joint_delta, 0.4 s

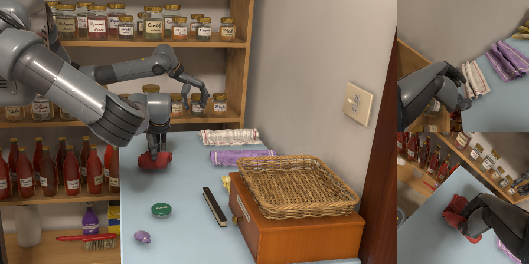R joints 54 30 -81 103 57 -48 -3, 427 112 57, 2 -8 -100, 5 100 -8, 6, tips 17 39 122, 25 61 124, 6 61 124, -13 57 121. L joints 8 39 -9 107 22 -67 30, 596 354 151, 8 0 -100, -99 -13 -8, 42, tips 16 -17 123, 26 -75 125, 6 -76 125, -15 -76 121. Torso joints 690. Base. Camera 342 -1144 630, 17 92 -36, 99 -16 4

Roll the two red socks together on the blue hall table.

R583408485434554379510494t503526488i498482493m500492497r500498499 L500500500500500500500501t500500501i500500500m500501500r500500500 B500500500
